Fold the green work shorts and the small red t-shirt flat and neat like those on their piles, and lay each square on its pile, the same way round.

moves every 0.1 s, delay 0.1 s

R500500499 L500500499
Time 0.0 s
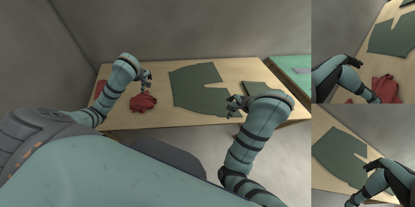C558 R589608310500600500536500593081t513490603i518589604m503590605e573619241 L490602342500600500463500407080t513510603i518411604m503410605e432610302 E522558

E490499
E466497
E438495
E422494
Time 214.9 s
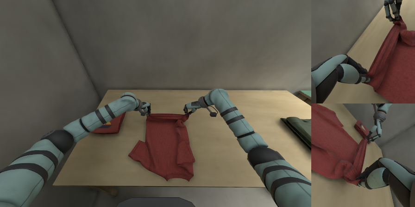C543 R552623358497599510405494531000t510537604i518540605m503542606e596597282 L490624360514599497452504412000t514465606i519456606m504462605e417587292 E500536

R500506510499511499500 L499508513499496502500
R500507511499511499500 L499508513499496502500i495528484
R499508511499512500500 L500509513499495502500
R499509512499512500500 L499510513500495502500
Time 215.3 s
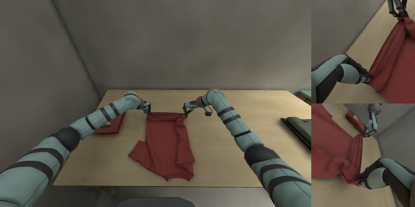C543 R552626363498600508411495546000t510537604i518540605m503542606e594597283 L490628366511599496458501409000t514465606i519456606m504462605e421586294 E500536

R500509513499512499500 L499509512499496502500
R500510513499512499500 L500509512499497502500
R500511513499511500500 L500510512498497502500
R500511514498510500500 L500510512498497502500
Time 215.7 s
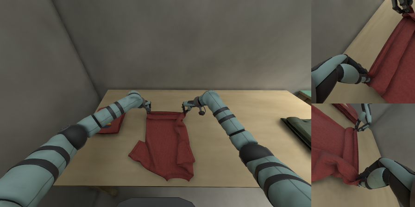C543 R552630369500600505421497561000t510537604i518540605m503542606e591597285 L490632371508599494463498407000t514465606i519456606m504462605e428586296 E500536

R500512514497510500500 L500510511498497502500
R500512514497509500500 L500510510498497501500
R500510511498507500500 L500507508499498501500
R500507507499505500500 L500505505
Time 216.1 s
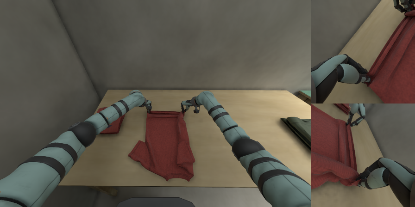C543 R552636376500600501430499572000t510536604i518540605m503542606e585595289 L490636377507599491467493406000t514465606i519456606m504462605e436584298 E500536

R500504503 L500502502500499501500
L499501499
R500500499 L499500498500500500500
L499500499
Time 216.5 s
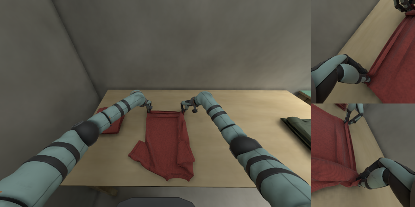C543 R552637377500600500433500574000t510536604i518540605m503542606e583594290 L490637378506599490468493405000t514465606i519456606m504462605e439583299 E500536

hold
hold
E500502
E500517
E500540
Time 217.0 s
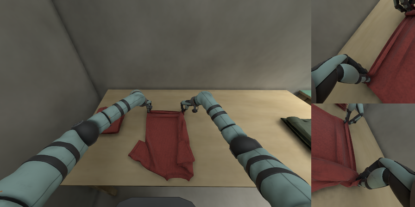C543 R552637377500600500433500574000t510536604i518540605m503542606e583594290 L490637378506599490468493406000t514465606i519456606m504462605e439583299 E500536

E500556
E500552
hold
hold
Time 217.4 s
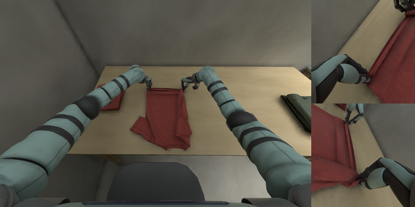C555 R552633380500600500433500574000t510536604i518540605m503542606e583590293 L490633381506599490468493406000t514465606i519456606m504462605e439579302 E500548

hold
hold
hold
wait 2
R496498500500502499500
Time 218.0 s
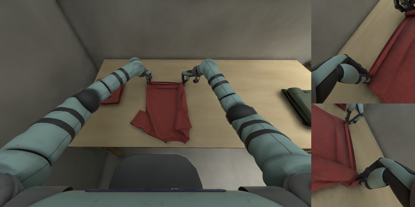C557 R552633381500600500433500574000t510536604i518540605m503542606e583589294 L490633381506599490468493406000t514465606i519456606m504462605e439579303 E500550

R492497500499504499500 L500501499499499500500
R489496500499505499500 L500502499499499501500
R487496501499506499500 L500501499499499501500
R486496500498506499500 L500501500499498501500
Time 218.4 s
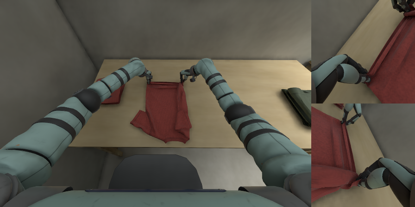C557 R548631381501600499437502578000t510536604i518540605m503542606e582589294 L490633381505599489469491405000t514465606i519456606m504462605e440579303 E500550

R485498500498506499500 L500502500499498501500
R486500500498507498500 L500502499498498501500
R487501499497507498500 L500501499498498501500
R488502499497506499500 L500501499499498501500
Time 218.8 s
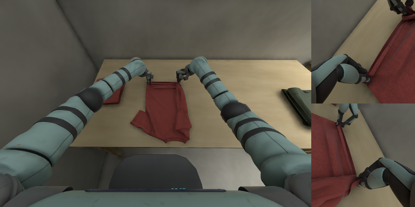C557 R542631381503600495446506584000t510536604i518539605m503542606e578589296 L490634381504599487472488405000t514465606i519456606m504462605e442578303 E500550

R489503500498506499500 L500502499499498501500
R492503499499505498500 L500502499499499501500
R495503499499503499500 L500501499
R497502499499502500500
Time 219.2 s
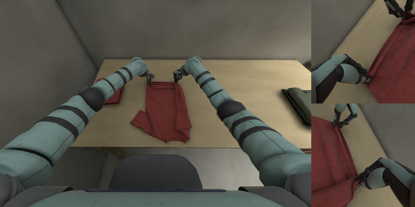C557 R538632381505600492453510588000t510536604i518539605m503542606e574588297 L490635381503599485474487404000t514465606i519456606m504462605e444577303 E500550

hold
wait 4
R500500500
hold
hold
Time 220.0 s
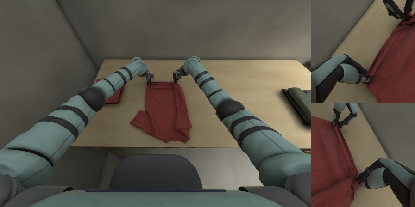C557 R538633381504599491454510588000t510536604i518539605m503542606e573588297 L490635381503599485474487404000t514465606i519456606m504462605e444577303 E500550

hold
Rt507531482i497481489m502489493 Lt503466481i496524487m501509493
Rt505512493i499497497m501501497 Lt501486493i498508496m500496499
Rt503488500i500516501m501515500 Lt499510499i499489499m500482500
Rt503479500i500522501m501519500 Lt499519499i499483500m500480501
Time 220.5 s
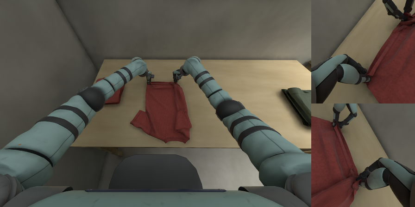C557 R538633382504599491454510588000t510537604i518541604m502545605e573588297 L490635381503599485474487404000t514464605i518454606m503459605e444577303 E500550

R500500499t504477501i500523500m502518500 Lt499523500i499481499m500482500
Rt502485500i500513499m501509499 Lt499515500i500488500m500488500
Rt500495500i500504500m501503500 Lt500506500i500496500m500494500
Li500501500m500498500
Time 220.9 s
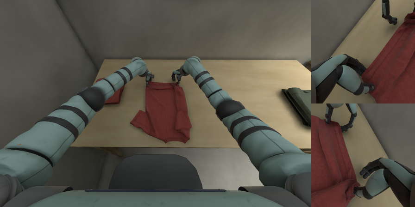C557 R538633382504599491454510588036t513515604i518564605m504563605e573588297 L490635381503599485474487404035t513484605i518436606m503438605e444577303 E500550

Lt500499500
Ri500499500
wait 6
R500497500 L499498501
R501492503501500501500 L498494503502499499500
R502487504503499501500 L497490504504500499500
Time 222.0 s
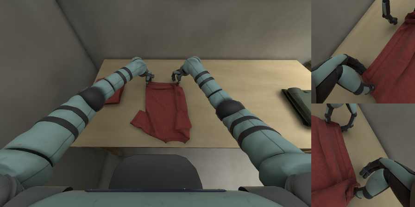C557 R538632382504599491454510588035t513515604i518563605m504563605e573587297 L490634382503599485474487404034t513484605i518437606m503437605e444577304 E500550

R503483502504499501500 L494486504505501499500
R507481499504498502500 L492483501506502498500
R512480495505497503500 L491481497506505498500
R517480493506497504500 L490480494506508498500
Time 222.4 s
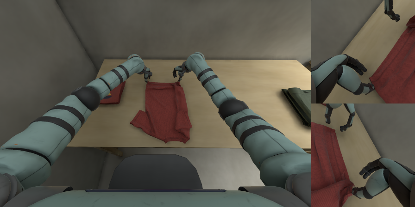C557 R540625383502600496452505588035t513515604i518563605m504563605e576587297 L488629384505600493473494404034t513484605i518437606m503437605e438577303 E500550

R521482492506497504500 L489480492506509497500
R522484491505497503500 L488481491506509498500
R521485491504496502500 L487482491505508498500
R520486491503495502500 L487483491504508499500
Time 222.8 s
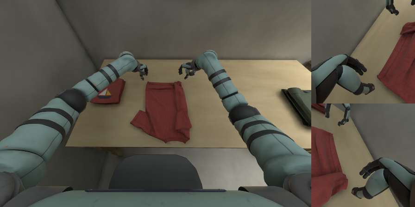C557 R548617381497600505448494585035t513515604i518563605m504563605e587589292 L483620381508600501461504408034t513484605i518437606m503437605e425578301 E500550

R521487491502495502500 L486485490503509500500
R522488490501496502500 L486485489503509500500
R522489489501496501500 L485486488503509500500
R521490489502496501500 L485487488503509501500
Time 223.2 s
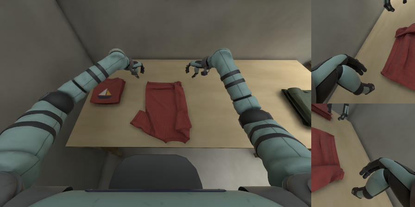C557 R558611377493599508442489581035t513515604i518563605m504563605e595589288 L477612377509599506449510415034t513484605i518437606m503437605e415577298 E500550

R521491489502496501500 L485488489503509501500
R519494490501496501500 L487491490502507500500
R514496493 L490494492502505500500
R508497495500499501500 L494496494501504501500
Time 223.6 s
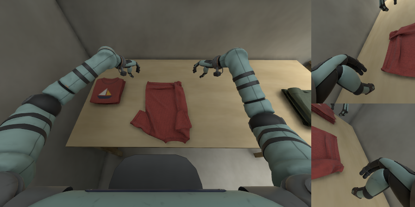C557 R567607373491599511437486577035t513515604i518563605m504563605e602589284 L471607373509599510438513422034t513484605i518437606m503437605e407575294 E500550

R504499497
L499500499500500500500
hold
L500500499
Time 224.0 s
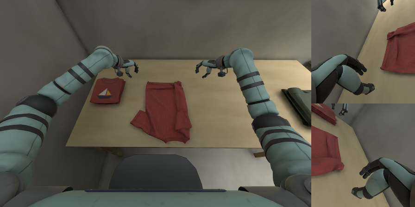C557 R569606371490599511437486576035t513515604i518563605m504563605e603588283 L469606372509599511436514425034t513484605i518437606m503437605e405575293 E500550

R500500495501498500500t500505500i500496500m500496500
R501500487501496501500t501509499i500495499m500497499
R502500478502494502500t500501500i500499500m500498500
R502501470502491503500t500505499i500497499m500498499e511512478
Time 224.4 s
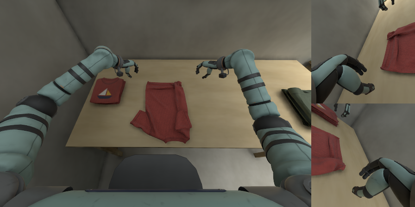C557 R569606369490599511435485574028t513519604i518560605m504560605e605589281 L469606372509599511436514425034t513484605i518437606m503437605e405575293 E500550

R502502464502489504500t501514496i500490498m500494499 Le499497501
R502503462503488504500t500501500i500500501m500499500
R502504461503487504500t501507499i500496500m500497500
R502505462503487504500t499492502i500505501m500502501
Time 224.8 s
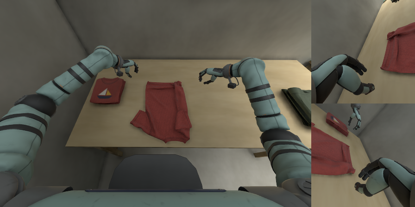C557 R570607354483598513425478562014t513528602i518554604m504557604e610594269 L469606372509599511436514425034t513484605i518437606m503437605e404574293 E500550

R501506463503487504500
R500506464502487505500
R500507465502486505500e503508476
R499508465502486506500e501509478
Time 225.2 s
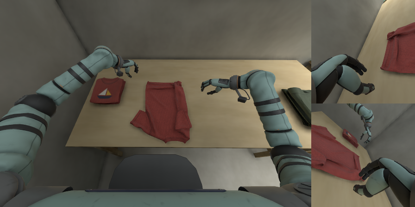C557 R570609338474596514416471546024t512522604i518558605m504558605e615598257 L469606372509599511436514425034t513484605i518437606m503437605e404574293 E500550

R497511466501485506500e500507480
R495514468501485506500
R493516469501485507500
R491519470501485507500
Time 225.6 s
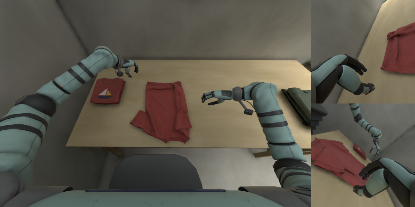C557 R569614324464593510411462526025t512521604i518559605m504558605e615602247 L469606372509599511436514425034t513484605i518437606m503437605e404574293 E500550

R490520472501486506500
R489520474500487506500
R490517478500488505500
R493513484501491504500
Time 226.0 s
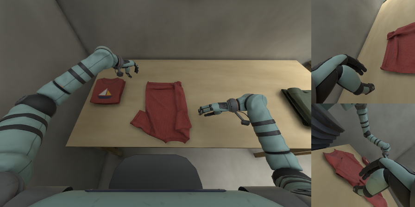C557 R564623311453588502412453506025t512520604i518559605m504558605e613605241 L469606372509599511436514425034t513484605i518437606m503437605e404574293 E500550

R495509490500495502500
hold
R500501499500499500500
R500500499
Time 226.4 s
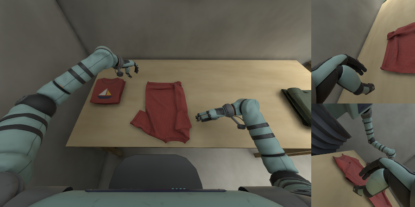C557 R562626306450586498414450498025t512520604i518559605m504558605e612606239 L469606372509599511436514425034t513484605i518437606m503437605e404574293 E500550

hold
R497500499500500499500
R492500498500500498500
R487502497500499497500
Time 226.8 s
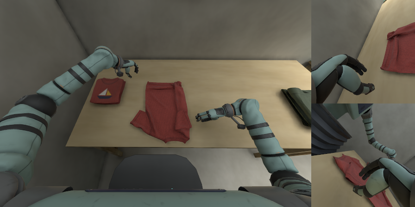C557 R562627306450587498413450497025t512520604i518559605m504558605e612606239 L469606372509599511436514425034t513484605i518437606m503437605e404574293 E500550

R484504496501498495500e493506502
R483506496501499494500e492507502
R483508496500499493500e493505503
R486510497500498494500
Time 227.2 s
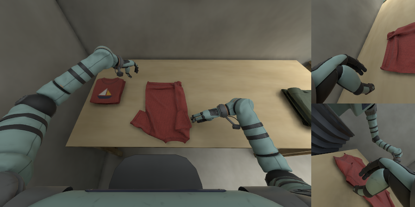C557 R555628305456590498410456495025t512520604i518559605m504558605e609608240 L469606372509599511436514425034t513484605i518437606m503437605e404574293 E500550

R491512498501499495500
R494512498501500496500
R497510498500500497500
R498508499500500498500
